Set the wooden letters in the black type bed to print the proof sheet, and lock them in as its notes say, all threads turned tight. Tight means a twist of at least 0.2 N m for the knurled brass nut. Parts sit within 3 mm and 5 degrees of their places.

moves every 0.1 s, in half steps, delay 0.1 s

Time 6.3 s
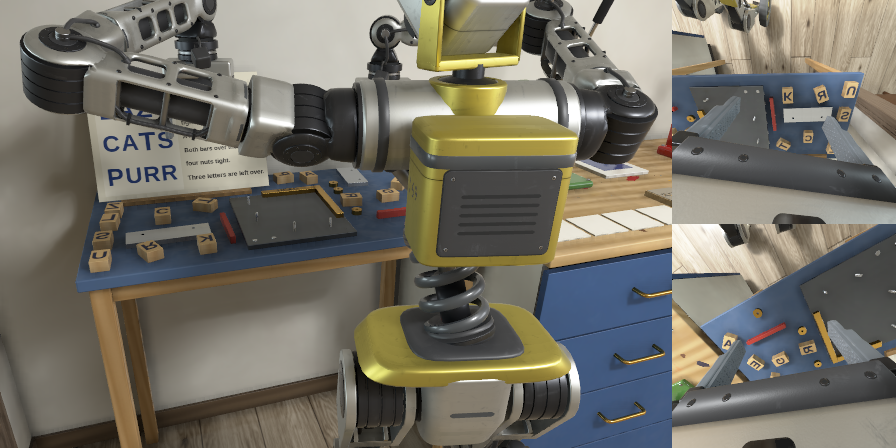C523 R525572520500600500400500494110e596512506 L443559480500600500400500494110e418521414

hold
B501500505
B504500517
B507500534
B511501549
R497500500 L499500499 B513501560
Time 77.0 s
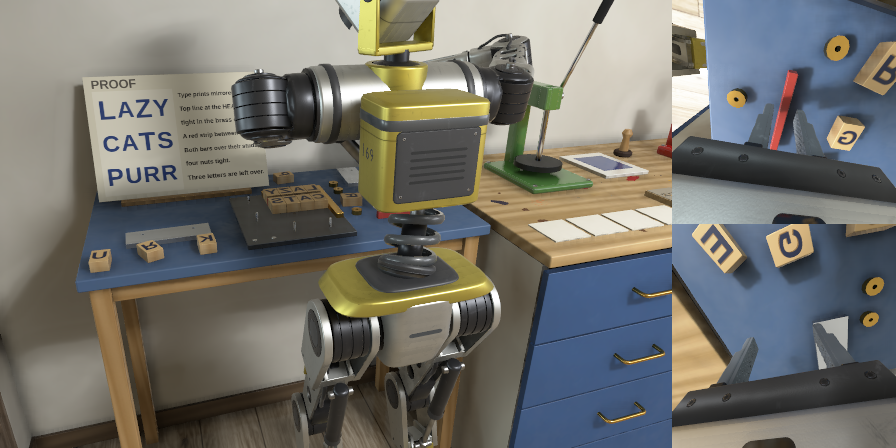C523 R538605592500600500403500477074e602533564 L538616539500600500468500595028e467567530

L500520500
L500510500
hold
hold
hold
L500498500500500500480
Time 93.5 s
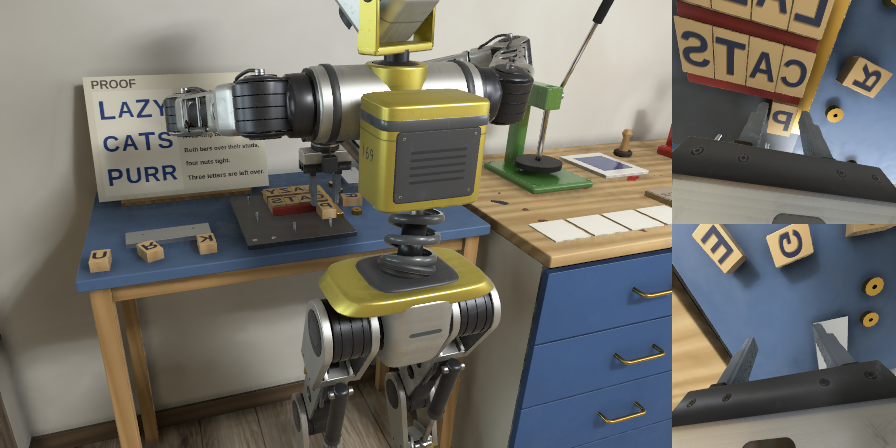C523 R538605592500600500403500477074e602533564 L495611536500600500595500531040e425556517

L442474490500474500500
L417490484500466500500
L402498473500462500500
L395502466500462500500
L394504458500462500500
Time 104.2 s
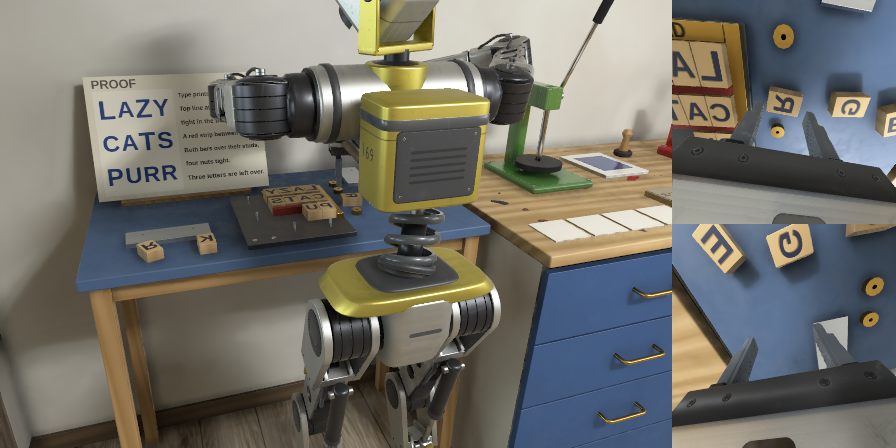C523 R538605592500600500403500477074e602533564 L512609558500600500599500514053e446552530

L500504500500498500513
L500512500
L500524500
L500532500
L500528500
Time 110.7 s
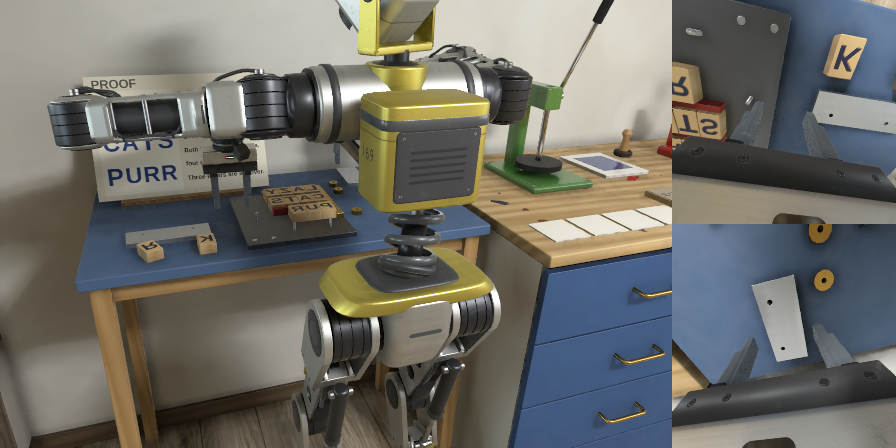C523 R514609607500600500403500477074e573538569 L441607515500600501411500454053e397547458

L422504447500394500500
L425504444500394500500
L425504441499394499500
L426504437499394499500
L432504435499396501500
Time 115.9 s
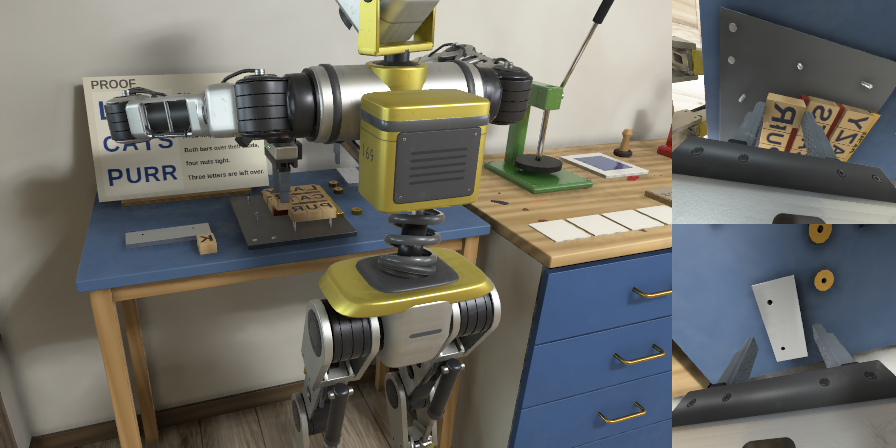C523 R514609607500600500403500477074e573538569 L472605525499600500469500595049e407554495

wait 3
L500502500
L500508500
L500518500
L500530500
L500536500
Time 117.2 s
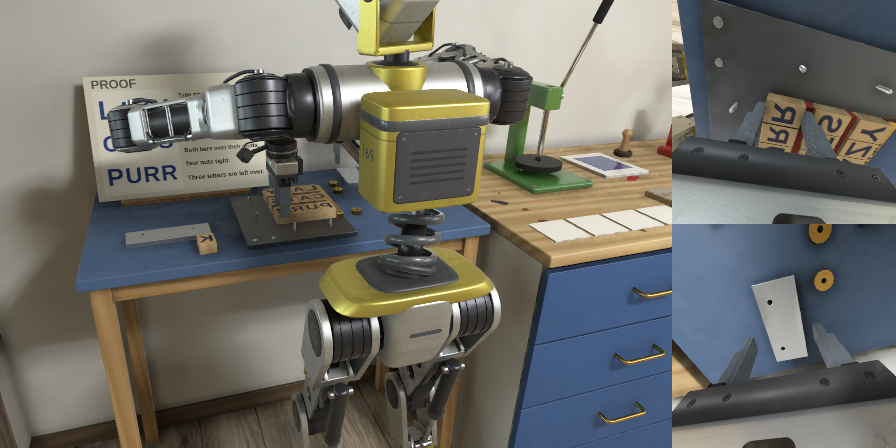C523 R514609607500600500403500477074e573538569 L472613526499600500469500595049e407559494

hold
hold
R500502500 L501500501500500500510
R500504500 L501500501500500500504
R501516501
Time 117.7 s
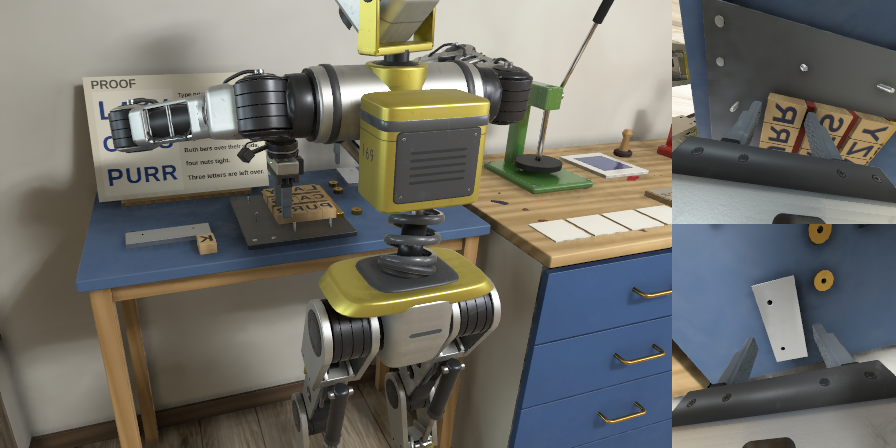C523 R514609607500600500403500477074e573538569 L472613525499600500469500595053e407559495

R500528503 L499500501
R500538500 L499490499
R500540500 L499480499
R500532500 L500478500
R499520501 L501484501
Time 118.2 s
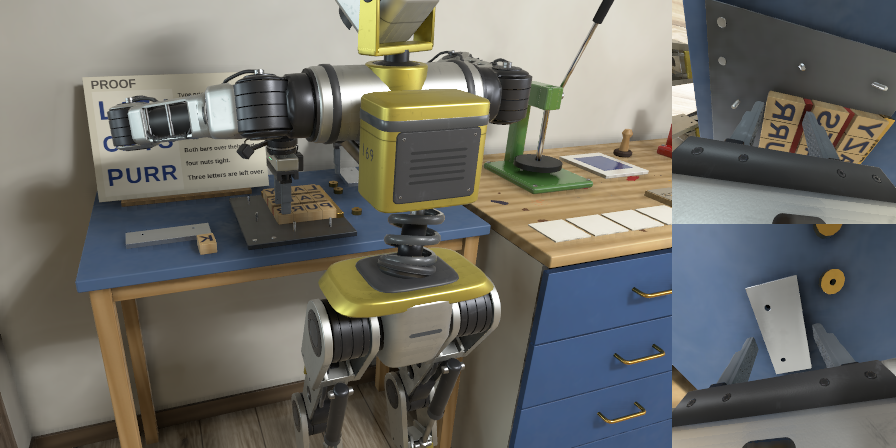C523 R514618607500600500403500477074e572543569 L472610526499600500469500595053e407557495

R500510500 L501496501
hold
L500504500
hold
hold
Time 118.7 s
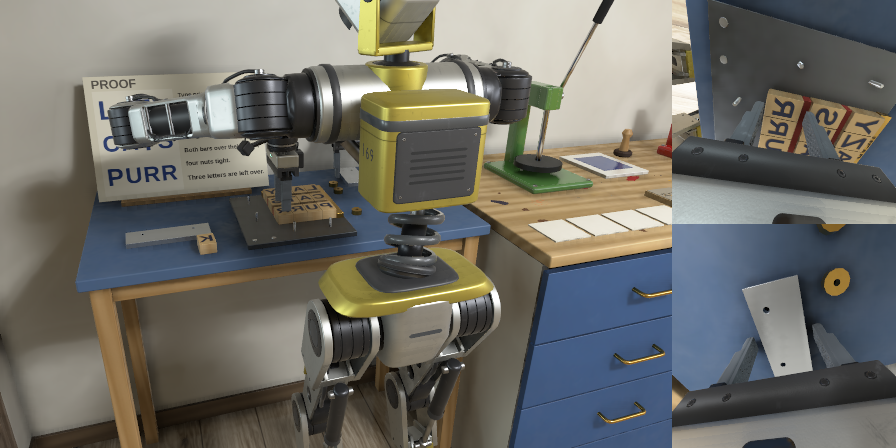C523 R514619607500600500403500477074e572544569 L472610526499600500469500595053e407557495

hold
R500500500500500500477 L486498497500500500521
L471496492
L446496482
L423498475500498500500
L405500470
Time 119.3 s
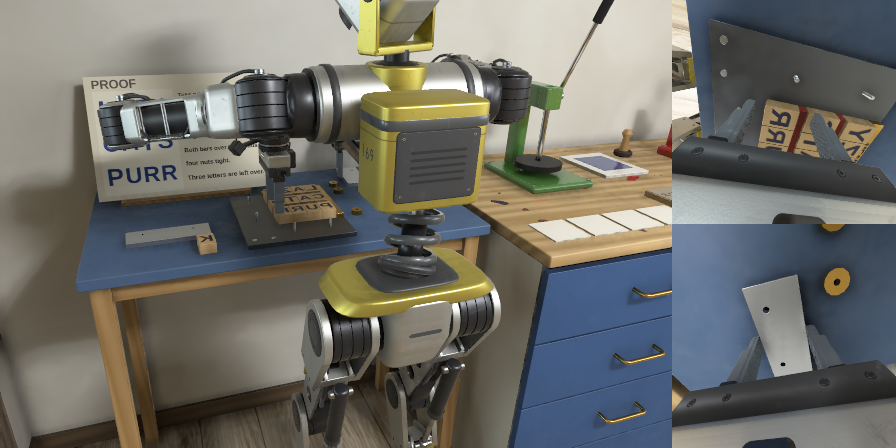C523 R514619607500600500403500477058e572544569 L464609523499600500469500595074e401554483

R500498500 L398500469
R500488500500500500490 L394500467
R499474499 L391500467500498500500
R496452493500506500500 L391498467
R495438480500512500500 L395500466
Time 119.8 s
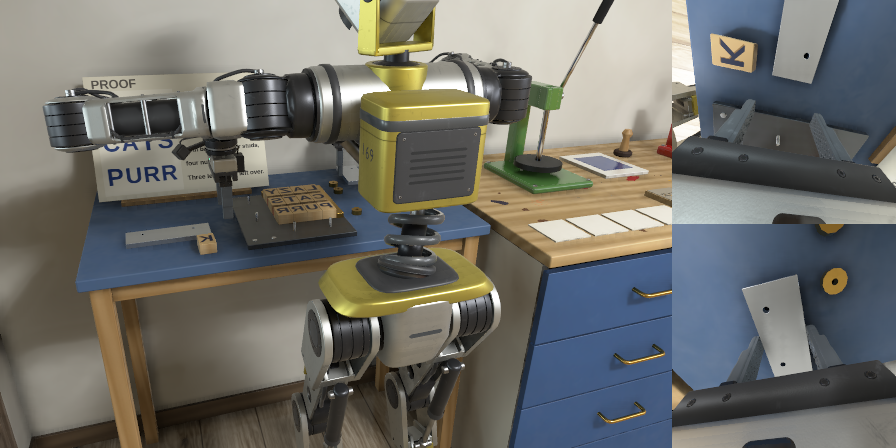C523 R514616607500600500403500477057e573541569 L436609515500600500468500595074e398546451

R488444457500524500500 L402500470
R482464433500536500500 L413500473500498500500
R474484412500544500500 L436500480
R472494401499546499500e497474497 L459500488
R471500394499548499500e489476497 L482500495
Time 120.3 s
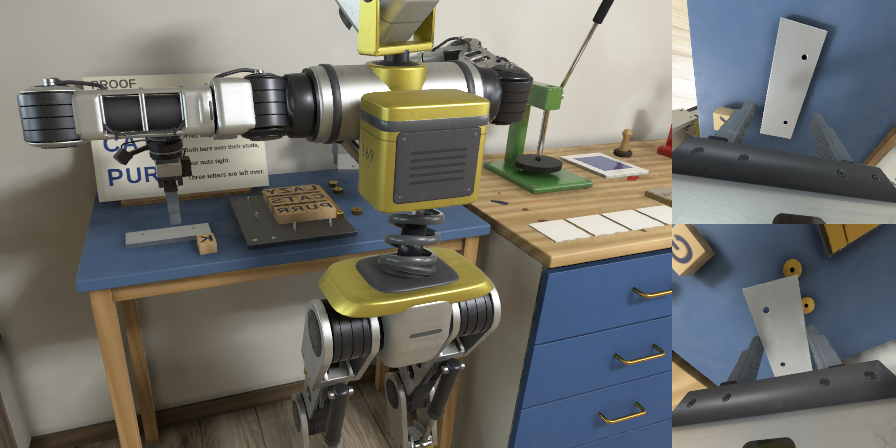C523 R509606591500600500400500507057e576533569 L414609508500600500467500594074e401541438

R469500392500548500500e483478496 L494500497
R471502394500546500500
R469502395499546501500
R469502395499548501500
R469500395500548500500
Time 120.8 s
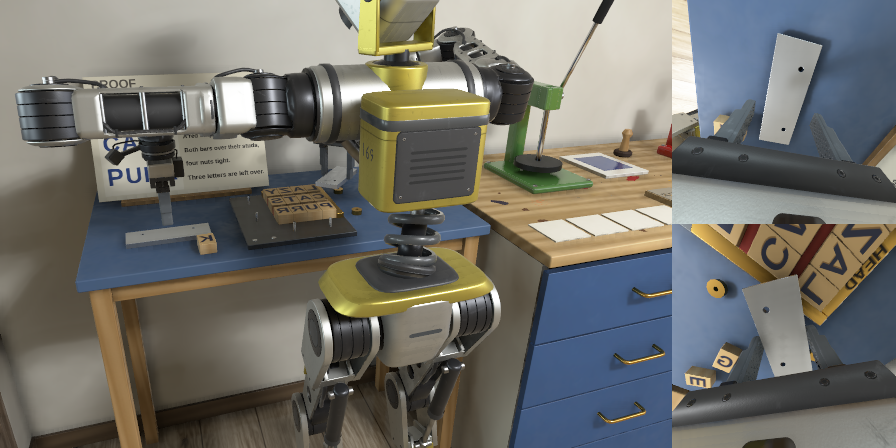C523 R501607562500600500412500548057e568528568 L412609507500600500467500594074e401540437

R469500395500548500500
R469502392500548500500
R471502394499548501500e432490479
R471502397499546501500e430488474
R473502403500546500500
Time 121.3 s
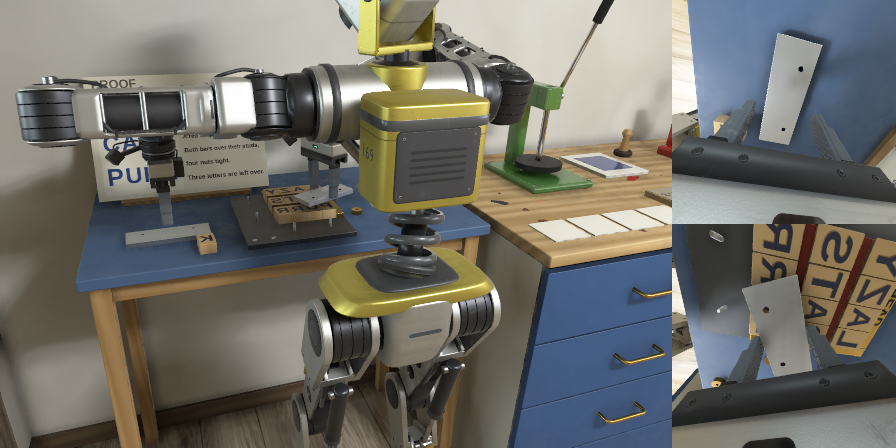C523 R493607534500600500441500581057e551526563 L412609507500600500467500594074e401540437

R474502412500544500500
R482500435499536501500
R489498461499524501500
R496498484500512500500
R499500496
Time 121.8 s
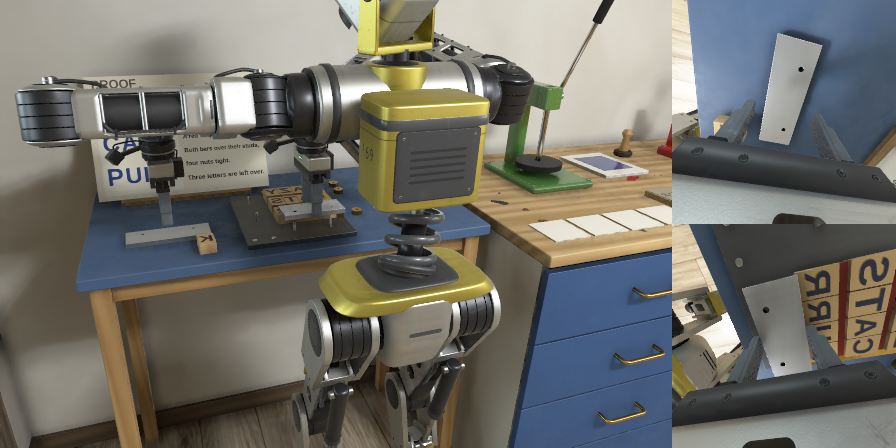C523 R488608516500600500469500595057e540525557 L412609507500600500467500594074e401540437

hold
hold
R500504500
R500510500
R500514500
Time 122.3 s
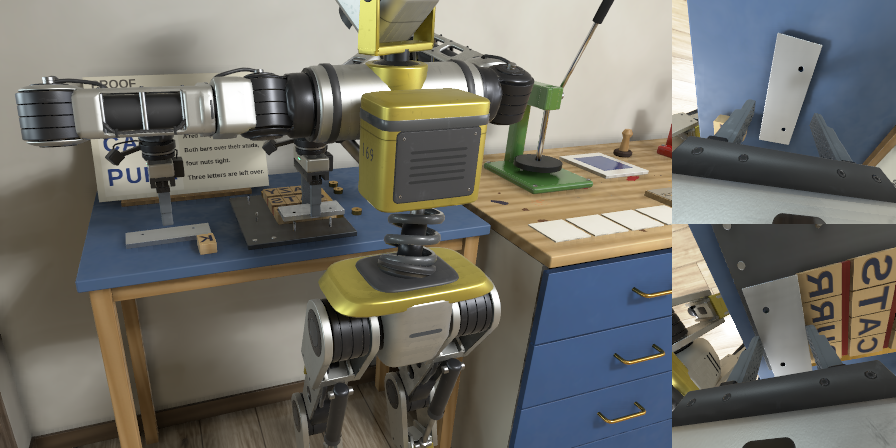C523 R488609516500600500470500595057e540526557 L412609507500600500467500594074e401540437

R500514500
R500510500
R499506499
hold
R500500500
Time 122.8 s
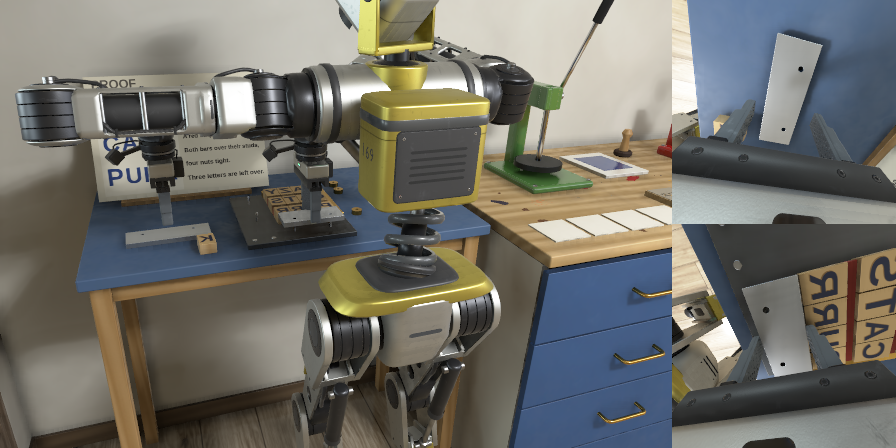C523 R488612516500600500469500595057e539527557 L412609507500600500467500594074e401540437

hold
hold
R500500500500500500510
R500500500500500500508
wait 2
R500496500
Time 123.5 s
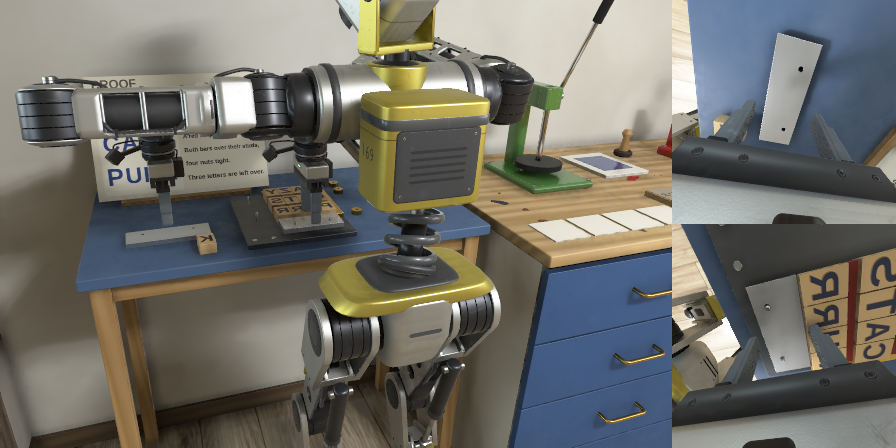C523 R488612516500600500469500595065e539527557 L412609507500600500467500594074e401540437

R501486499
R501484499
R500490500
hold
hold
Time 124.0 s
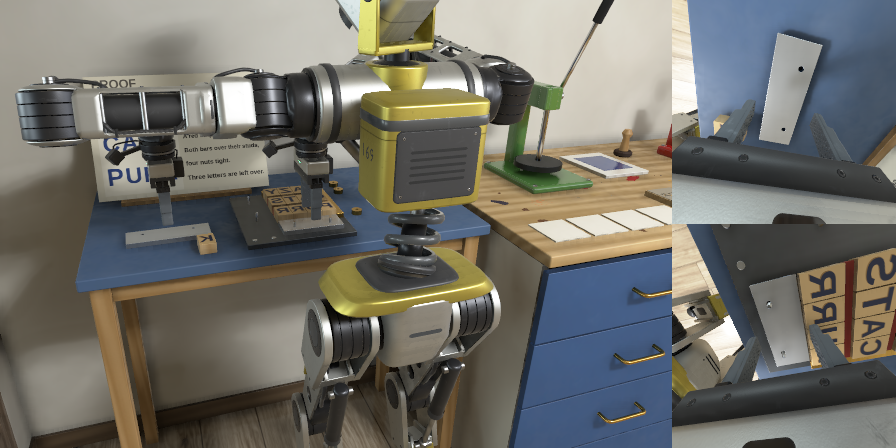C523 R488609516500600500469500595065e540526557 L412609507500600500467500594074e401540437

hold
R500502500
L499504501
R500502500 L499514501
L500526500
L500538500
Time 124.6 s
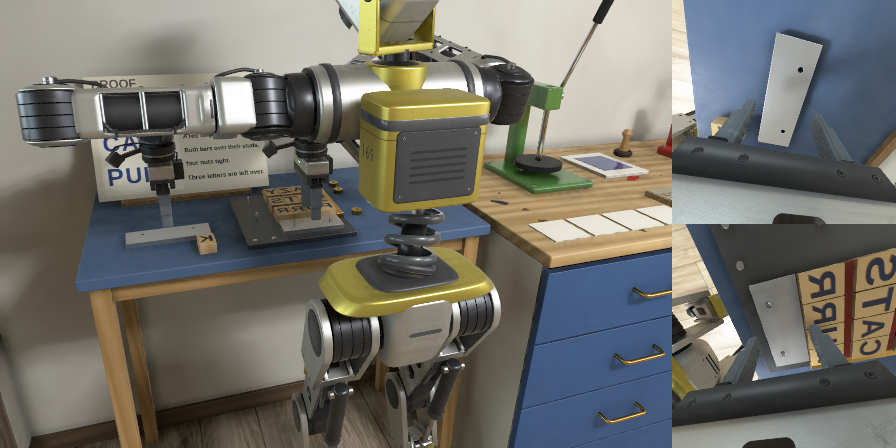C523 R488610516500600500469500595065e540526557 L412612507500600500467500594074e400541438

L500542500
L500534500
L500520500
L500510500
hold
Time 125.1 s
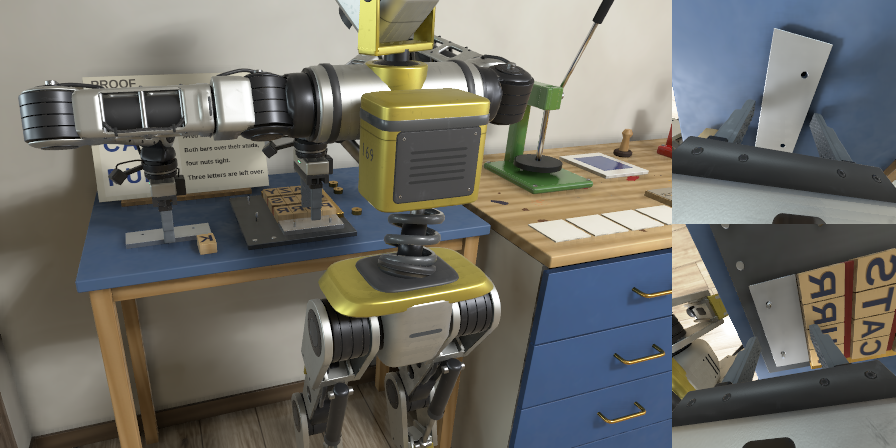C523 R488610516500600500469500595065e540526557 L412619507500600500467500594074e400542440

hold
hold
R504498513500494500476 L500498500500500500477
R509496530500486500500
R516496556500474500500
R521498579500464500500
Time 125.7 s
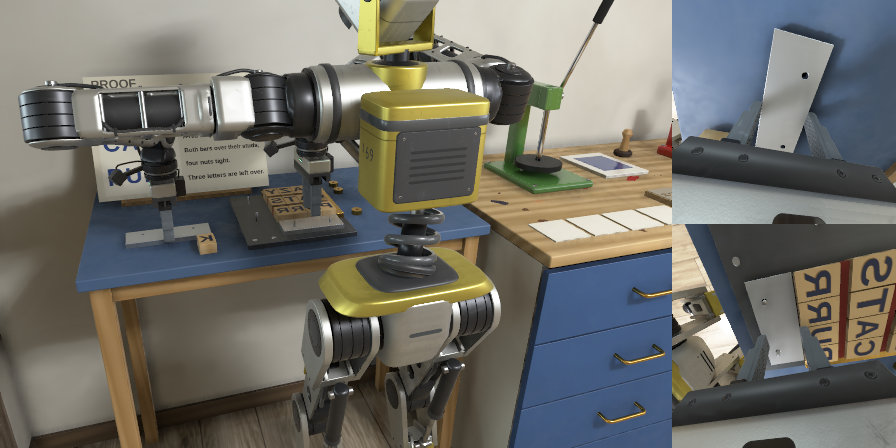C523 R489609520500600500463500593041e545526560 L412619507500600500467500594058e400542440

R525500599500460500500
R528500607499460499500 L501498501500500500490
R528500610499460499500 L501488501
R528500610500458500500 L501474501
R529500609501458501500 L507452505500490500500
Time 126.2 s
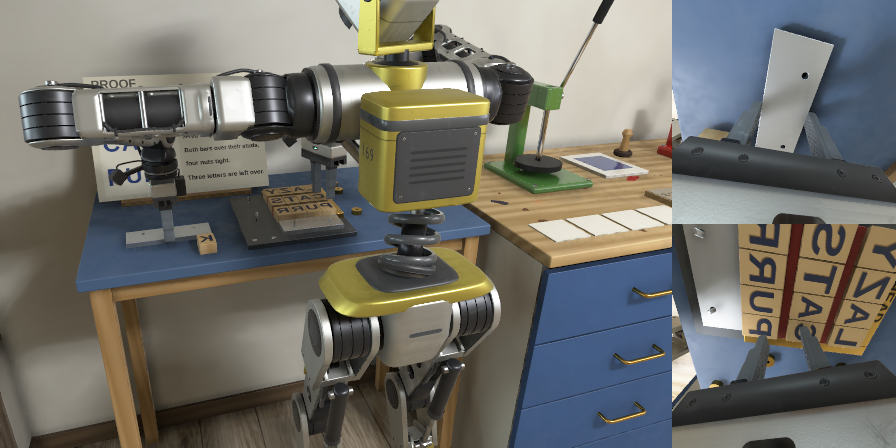C523 R496609548500600499432501573041e562529567 L412618507500600500467500594058e400542440

R529500609500460500500 L519438512500476500500
R527500603500460500500e535508506 L541444527500452500500
R523500590500460500500 L565464544500430500500
R516500564503468500500 L582484555500418500500
R510500540503480500500 L592496562500414500500e488526606
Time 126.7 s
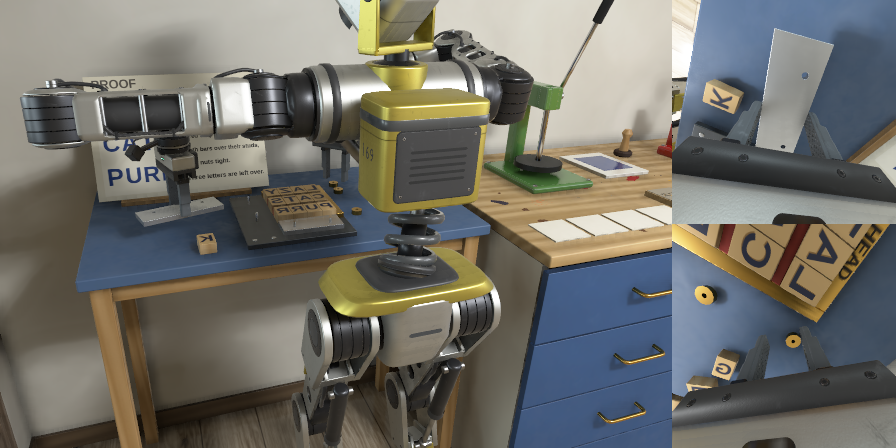C523 R503609574500600499410500544041e571532568 L423606514500600500432500573058e398545450

R506500519500490500500 L599502564500410500500
R503500506 L600504565500408500500
L596506561501410499500
L585506558501412499500
L563504542501430499500
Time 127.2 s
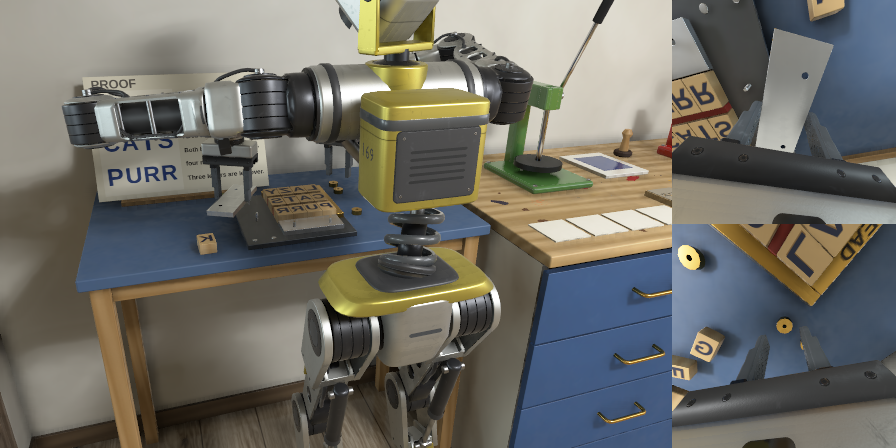C523 R504609578500600499408500538041e572532568 L449607531500600500400500500058e401553481

L541502527500452500500
L519498512500474500500
R500500500 L506498503
hold
hold
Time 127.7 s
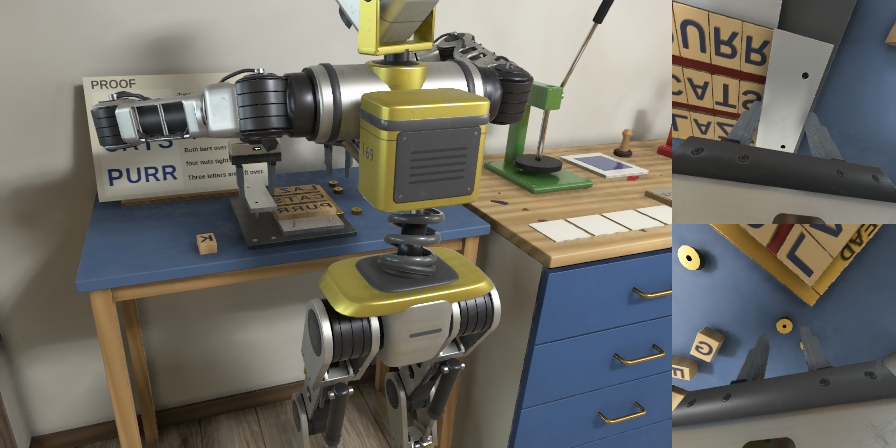C523 R504609578500600500408500538041e572532568 L456608536500600500405500469058e403555488

hold
L500504500
L499510499
L500514500e499500499
L500514500e499498499
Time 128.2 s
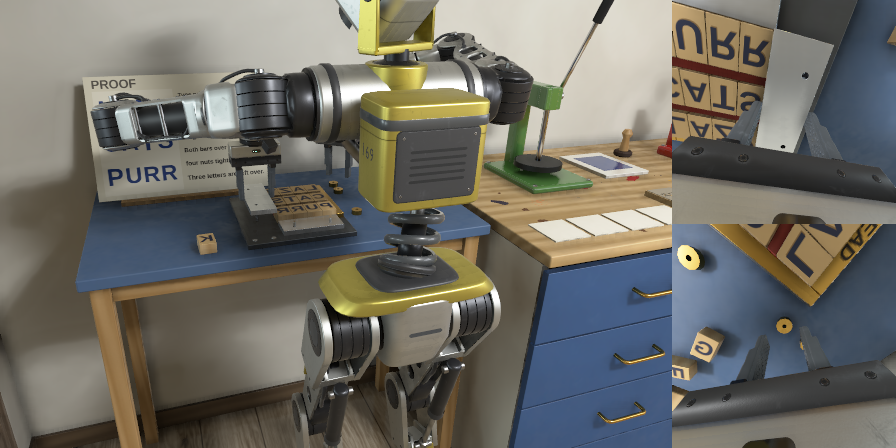C523 R504609578500600500408500538041e572532568 L456610536500600499405500469058e403555487

L500510500
L500506500
L500502500
hold
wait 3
L500500500500500500510
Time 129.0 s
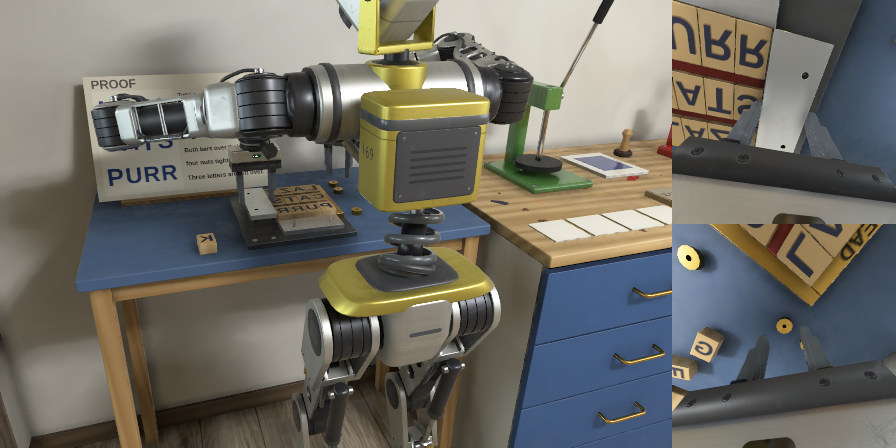C523 R504609578500600500408500538041e572532569 L456612536500600500405500469058e403556487

L500500500500500500507
hold
hold
L500494500
L500486500
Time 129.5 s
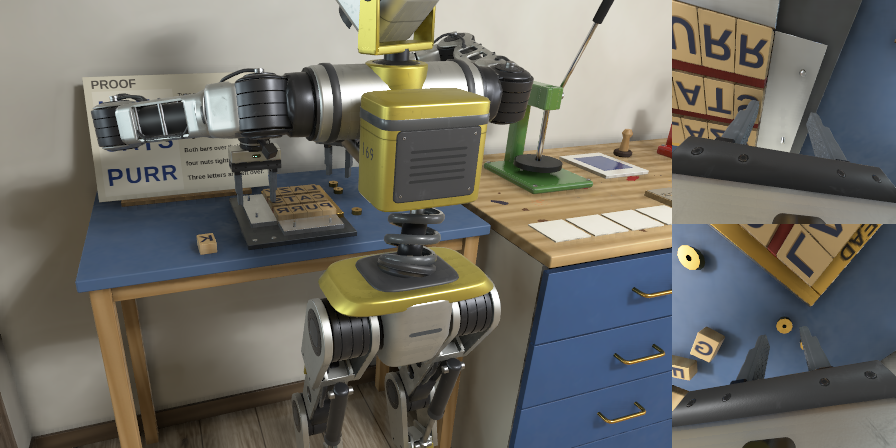C523 R504609578500600500408500538041e572532569 L456612536500600500405500469065e403556487

L500484500
hold
hold
hold
R500502500
R500508500 L500502500
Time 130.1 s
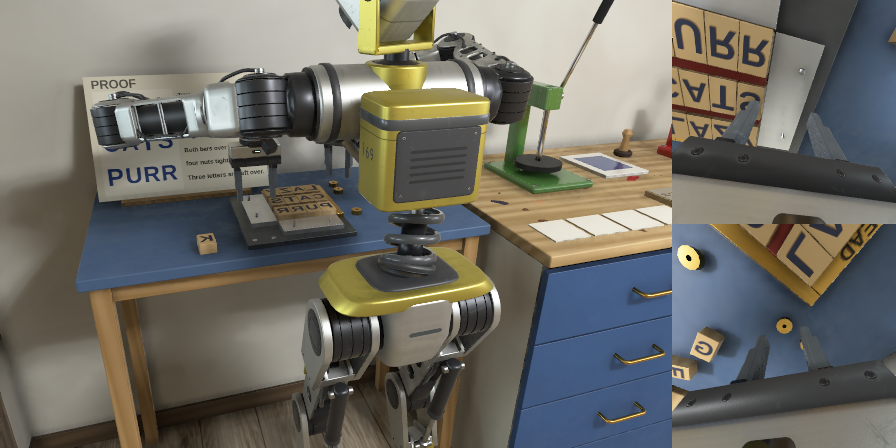C523 R504609578500600500408500538041e572532569 L456610536500600500405500469065e403555488

R501520501500502500500
R501530501
R500540500
R500544500
R499534501
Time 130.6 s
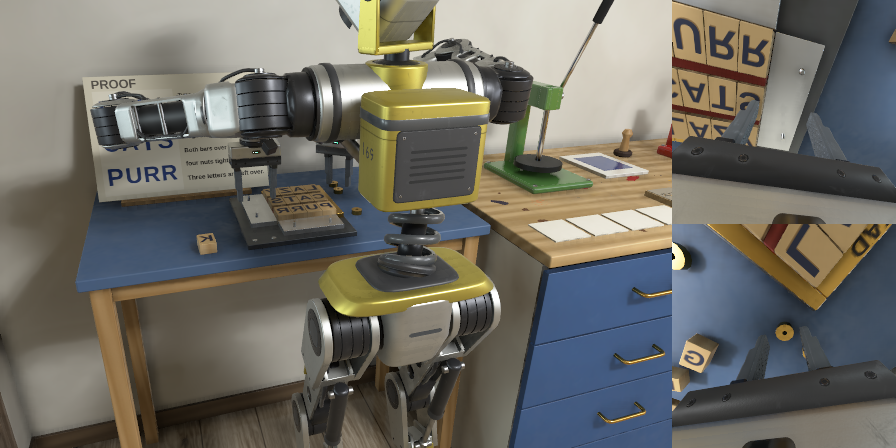C523 R504618578500600499408500539041e571537569 L456610536500600500405500469065e403555488

R500520500
R500510500
hold
hold
hold
R500498500500500500476 L489488502500518500477
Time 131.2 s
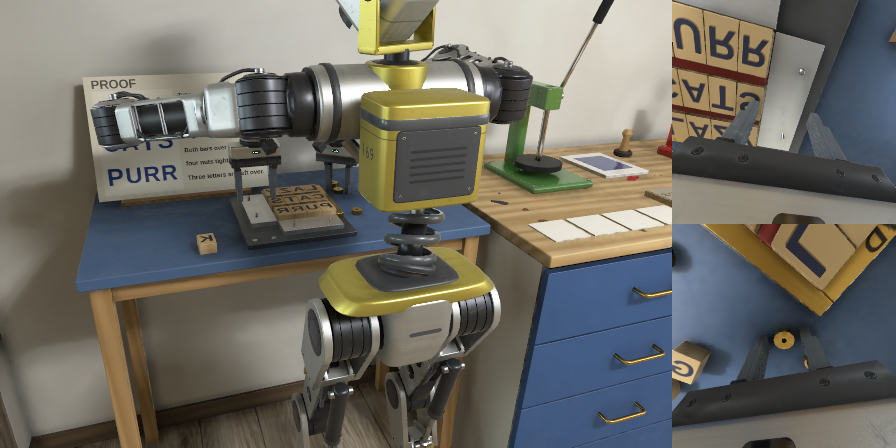C523 R504621578500600500408500539041e570538569 L456610536500600500405500469065e403555488

L471478504500540500500
L446476512501568499500
L424480515501592499500
L416488517500602500500
L416496517500604500500
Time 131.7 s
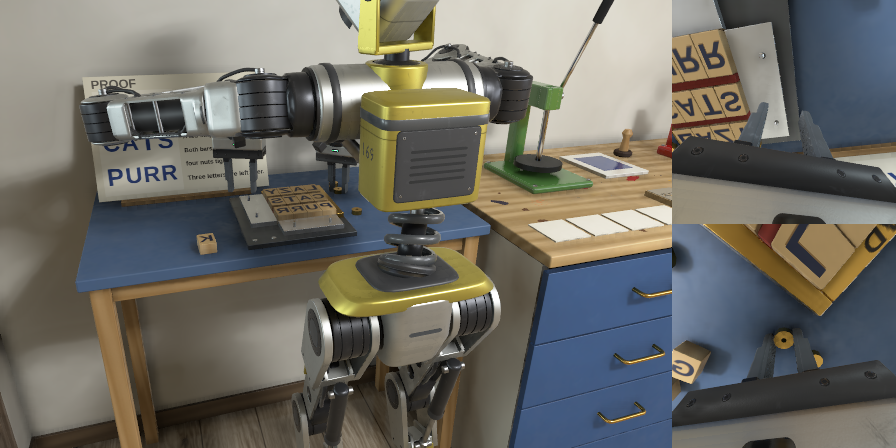C523 R504620578500600500408500539024e570538569 L443605539500600500403500525042e400551480

R500492500500500500490 L433500513500586500500
R499478499 L456500508501562501500
R496456493500492500500 L477500505501534501500
R495436486500482500500
R486436464500458500500
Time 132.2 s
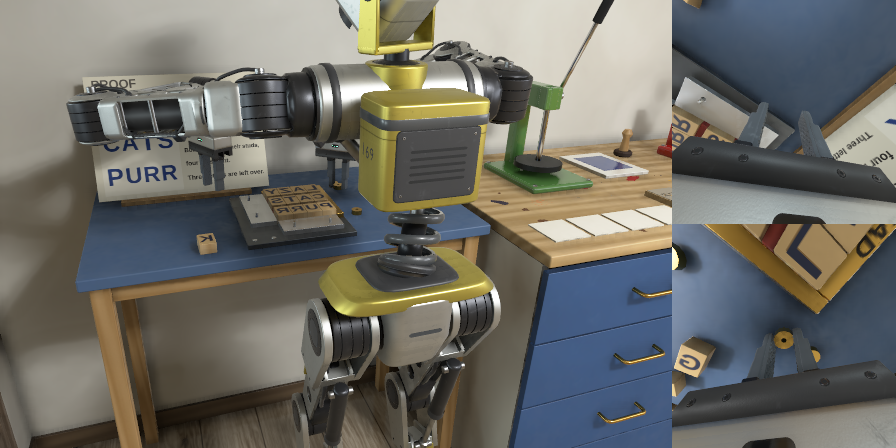C523 R504614577500600500406500535024e571534569 L430605542500600500433500574042e399550476

R476452438500432500500
R467474414500416500500e469476493
R462490402500412500500e455486492 Le499494501
R459498396500410500500
R458502395499410499500
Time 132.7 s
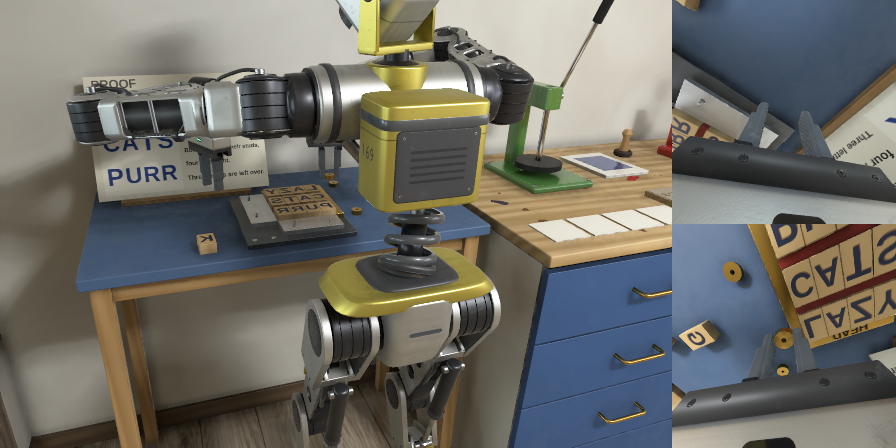C523 R496605557500600500405500469024e563529567 L430605541500600500433500574042e399549476

R459504393499410499500
R459504393500410500500
R459506396500410500500
R459506396499410501500
R462504402497410500500
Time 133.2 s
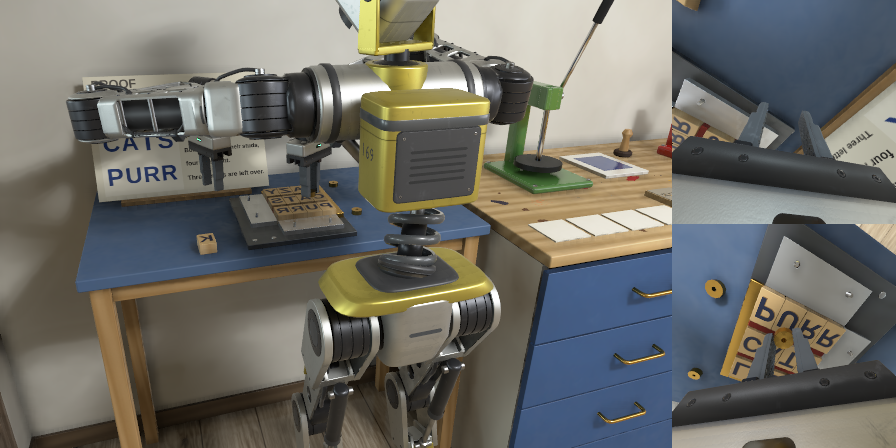C523 R485606529501600500461501408024e544532561 L430605541500600500432500574042e399549476

R466502409500412500500
R473502432500430500500
R482502457500452500500
R492502480499474501500
hold
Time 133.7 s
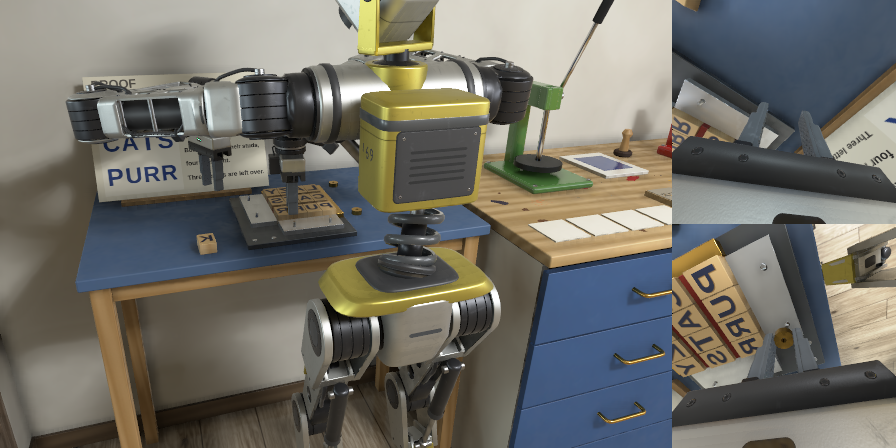C523 R478607510501600500523500403024e532534554 L430605541500600500432500574042e399549476

R500500500
hold
hold
R503502500
R506504503
R508514503
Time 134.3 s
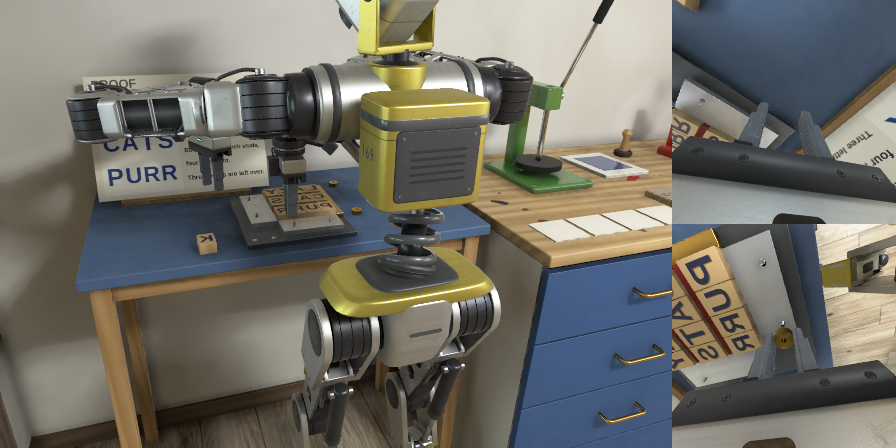C523 R478607510500600500524500403024e533535554 L430605541500600500432500574042e399549476

R507524502
R503526500e494508497
R500522500e493506495
R500518500e499502499
R500514500e500506500
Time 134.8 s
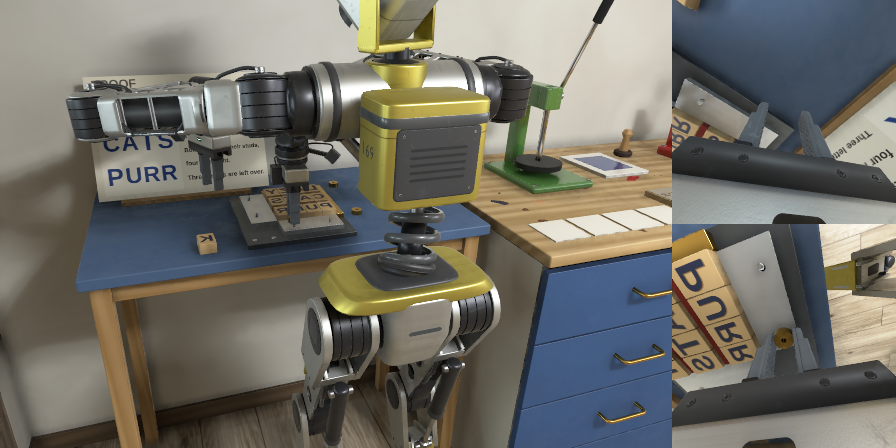C523 R479613510500600500524500403024e532536554 L430605541500600500432500574042e399549476

hold
hold
hold
hold
R499504499500530500500
